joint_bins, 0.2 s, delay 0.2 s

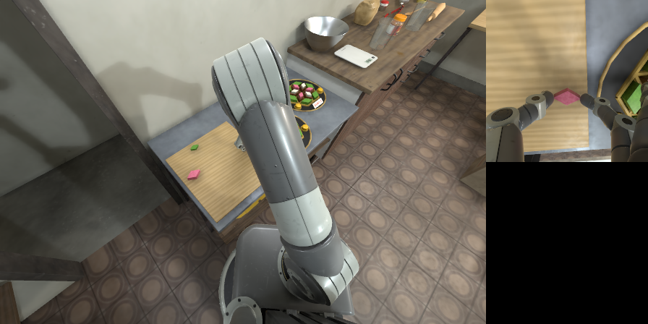R joints -43 39 -31 106 14 50 36, 567 168 57, 0 -1 -100, 61 -79 1, 42, tips 0 -33 176, 30 116 164, 0 32 178, -30 119 162. Torso joints 728. Camera 10 162 783, 53 4 -84, 7 -100 0

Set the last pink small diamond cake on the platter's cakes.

141 129 123 115 122 144 124 45 128 128 128 128 128 128 128 128 128 128 124 131 128
